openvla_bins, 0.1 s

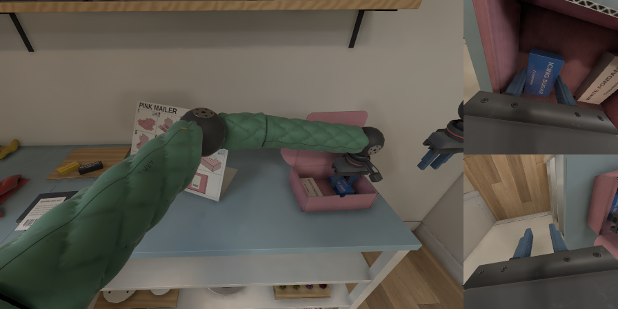R 637 34 661, 0 72 69, -100 4 -5, 34. L 410 110 767, 0 73 69, -100 4 -5, 53. Base. Head -2 35. Camera 563, -1 -81 -58

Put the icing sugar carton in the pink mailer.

128 128 128 128 128 128 78 128 128 128 128 128 128 158 128 128 128 128 128
